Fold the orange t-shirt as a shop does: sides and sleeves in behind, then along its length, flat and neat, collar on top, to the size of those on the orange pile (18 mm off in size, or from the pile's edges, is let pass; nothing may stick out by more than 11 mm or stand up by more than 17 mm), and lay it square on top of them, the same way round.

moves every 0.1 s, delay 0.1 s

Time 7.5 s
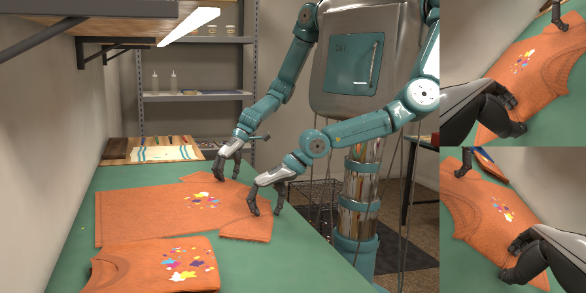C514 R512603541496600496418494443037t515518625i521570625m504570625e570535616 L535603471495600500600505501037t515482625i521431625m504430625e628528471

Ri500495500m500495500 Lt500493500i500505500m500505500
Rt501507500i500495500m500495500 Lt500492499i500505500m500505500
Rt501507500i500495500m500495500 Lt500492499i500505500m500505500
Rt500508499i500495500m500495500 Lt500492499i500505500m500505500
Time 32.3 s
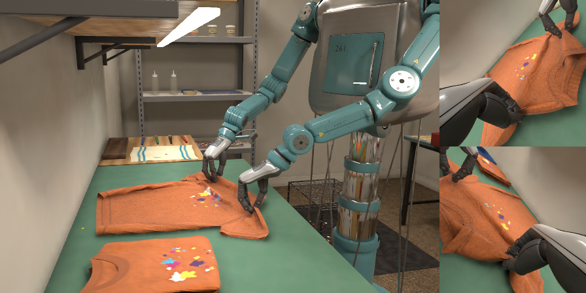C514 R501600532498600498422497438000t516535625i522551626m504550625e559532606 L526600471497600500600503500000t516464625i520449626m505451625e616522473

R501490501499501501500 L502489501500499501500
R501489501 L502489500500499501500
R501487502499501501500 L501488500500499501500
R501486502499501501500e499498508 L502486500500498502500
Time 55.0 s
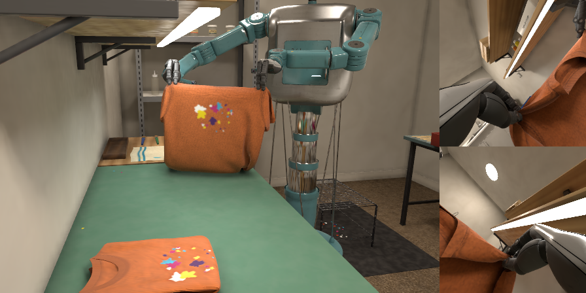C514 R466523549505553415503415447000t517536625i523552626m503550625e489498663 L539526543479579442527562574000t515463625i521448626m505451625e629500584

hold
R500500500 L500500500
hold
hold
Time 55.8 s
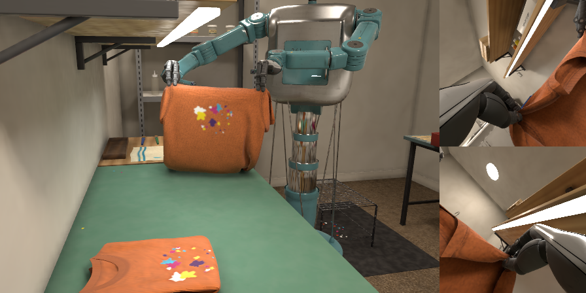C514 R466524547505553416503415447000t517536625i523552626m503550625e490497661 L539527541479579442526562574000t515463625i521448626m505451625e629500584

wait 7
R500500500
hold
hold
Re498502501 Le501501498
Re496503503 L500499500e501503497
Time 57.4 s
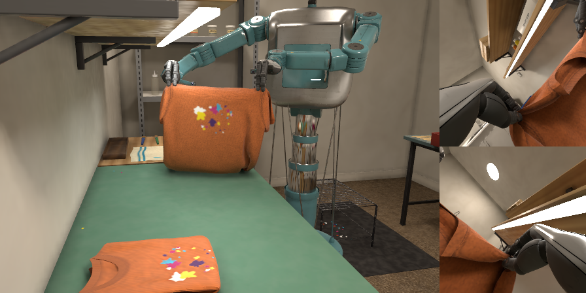C514 R466524547505553415503415447000t517536625i523552626m503550625e488499662 L539527541479579442527562574000t515463625i521448626m505451625e629502583

R499498500e493508506 Le500509494
Re493509506 Le500511494
Re493510506 Le500511494
Re493510506 Le499512493
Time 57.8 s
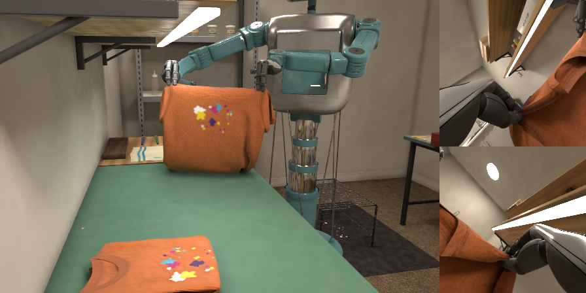C514 R466524547504553415503415447000t517536625i523552626m503550625e486503665 L539527541479579442527562574000t515463625i521448626m505451625e629506580

Re492510506 L500499500e499513493
Re492511505 Le498513492
Re492511505 Le498513492
R500499501e493511505 Le498513492
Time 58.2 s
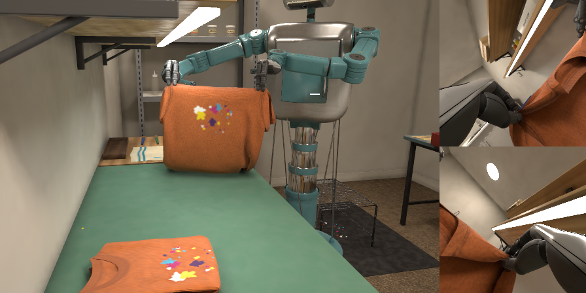C514 R466524547504553415503415447000t517536625i523552626m503550625e482507667 L539527541479579442527562574000t515463625i521448626m505451625e628511577

Re493511504 L501499500e498513493
Re494510503 Le497513493
Re494509502 Le497513493
Re494509502 Le496512493
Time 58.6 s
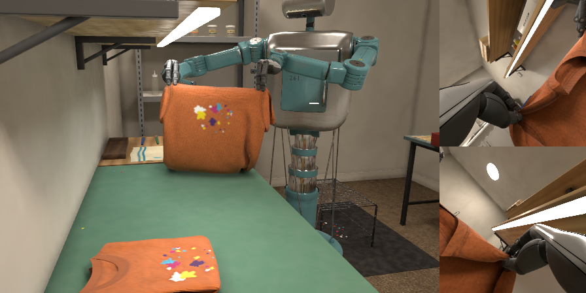C514 R466523547505553415503415447000t517536625i523552626m503550625e479512669 L539526541479579442526562574000t515463625i521448626m505451625e627517574

Re494509502 Le496512493
Re494509502 Le495512493
Re494509501 Le495513493
R500500500e495509501 Le495513493
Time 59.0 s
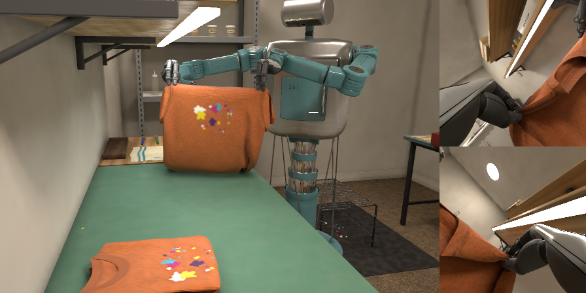C514 R466523547504553415503415447000t517536625i523552626m503550625e477516670 L539526541479579442527562574000t515463625i521448626m505451625e625522571

Re495508501 L500500500e495512493
R500500500e495508501 Le495511493
Re496507501 Le495510494
Re497506500 Le495509495
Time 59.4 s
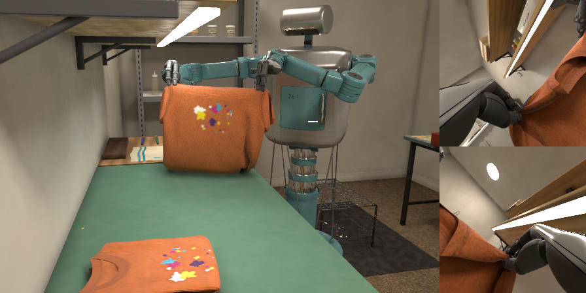C514 R466524547504553415503415447000t517536625i523552626m503550625e475520670 L539526541479579442526562574000t515463625i521448626m505451625e622527569

Re497505500 L500500501e496507496
R500501500e498504500 Le497506496
Re498503500 Le498506497
L500501499
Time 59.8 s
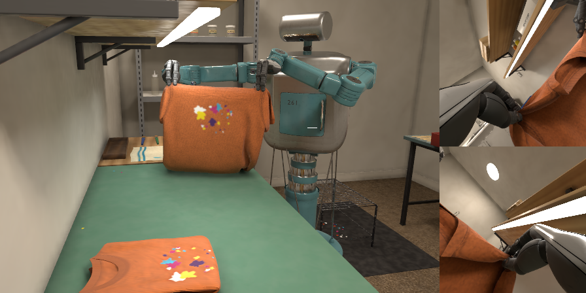C514 R466524547504553415503415447000t517536625i523552626m503550625e473522671 L539526541479579442526562574000t515463625i521448626m505451625e620530567

Re499503500 Le499504498
hold
hold
hold
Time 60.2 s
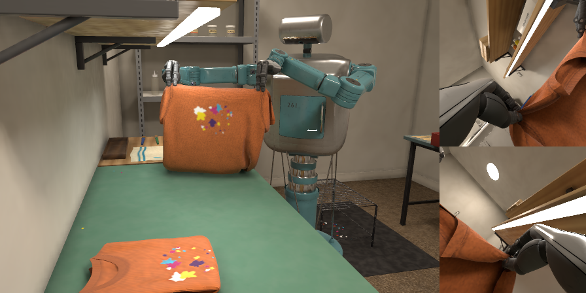C514 R466524547505553415503415447000t517536625i523552626m503550625e473523671 L538527541479579442526562574000t515463625i521448626m505451625e620532566

hold
hold
hold
hold
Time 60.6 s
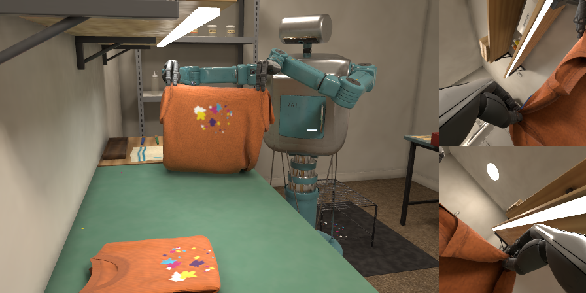C514 R466524547505553415503415447000t517536625i523552626m503550625e473523671 L538527541479579442526562574000t515463625i521448626m505451625e620532566

hold
hold
hold
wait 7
R499503497 L500503497
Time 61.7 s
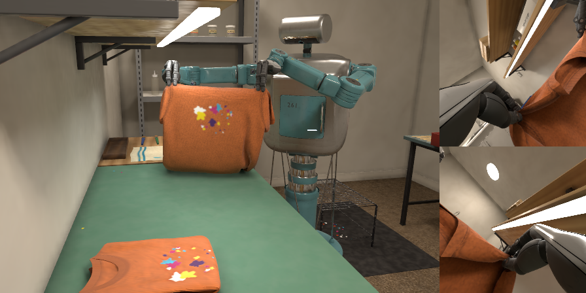C514 R466524547505553415503415447000t517536625i523552626m503550625e473523671 L539527541479579442526562574000t515463625i521448626m505451625e620532566

R498505494501500500500 L499505494501500500500e503497497
R498507491502500500500 L498507492e504495496
R497507489503499500500 L498507491501500500500e504495497
R497509488503499500500 L498509490e504494497
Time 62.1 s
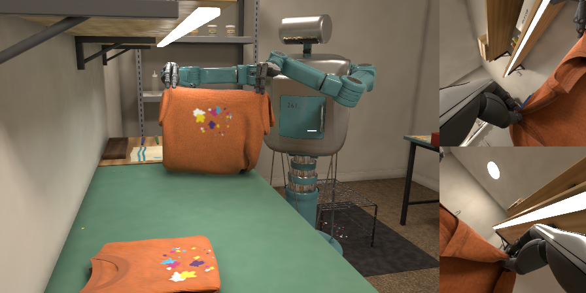C514 R466526544505555417503416445000t517536625i523552626m503550625e473523668 L538529539479579443526561575000t515463625i521448626m505451625e621531565

R497509488503500500500 L498510489501500499500e504491496
R497511486503500500500 L498511487501499499500e504490496
R497511485503500501500 L497511486502499500500e504490497
R496512485504500501500 L497511486
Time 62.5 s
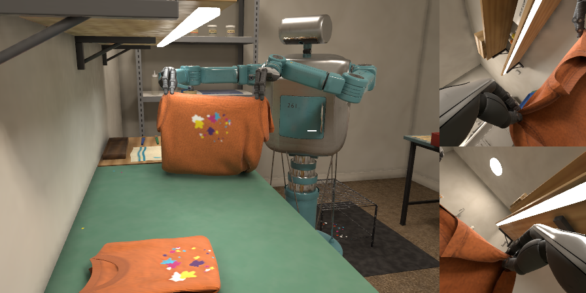C514 R464531539506558419504419442000t517536625i523551626m503549625e474522662 L537533534481580443526560576000t515463625i521448626m505451625e622528564

R496512485504500500500 L497511486501500500500
R496512484504499500500 L497512486501500499500
R496513484504499500500 L496513486502499499500
R497512484503500501500 L496513486e499499501
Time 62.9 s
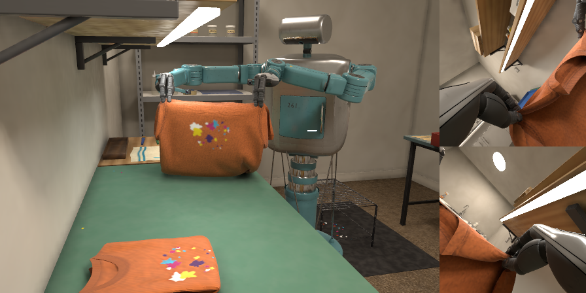C514 R463536532506563423505422437000t517536625i523551626m503549625e476521654 L535538527481581445526558577000t515463625i521448626m505451625e623528563

R497512484503500501500 L497512486501500500500e500493499
R497512485504500500500 L497511486501500500500e500491499
R496511485504500500500 L497512487e499491500
R496510486503500501500 L497511488501500499500e498491501
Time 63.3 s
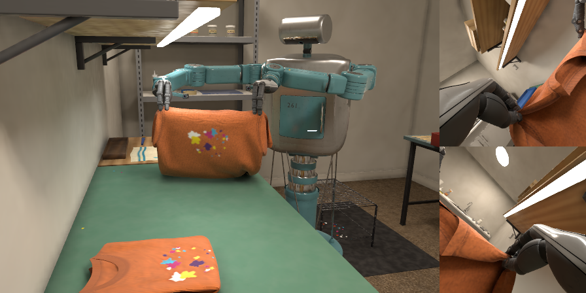C514 R461541526507567426505426433000t517536625i523551626m503549625e479521644 L534543521482583446526556578000t515463625i521448626m505451625e622526564

R497510487503500501500 L497510489e497492501
R497510488503500500500 L497509489502499500500e496497502
R497509489502500500500 L498508490
R498507491502500500500 L498507492
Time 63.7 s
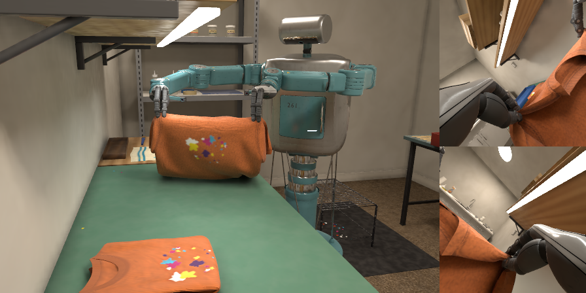C514 R460546520507570429506429430000t517536625i523551626m503549625e484522635 L533548516483584448525555580000t515463625i521448626m505451625e621523564

R498506493502500500500 L498506494
R499503495 L499503496
hold
hold
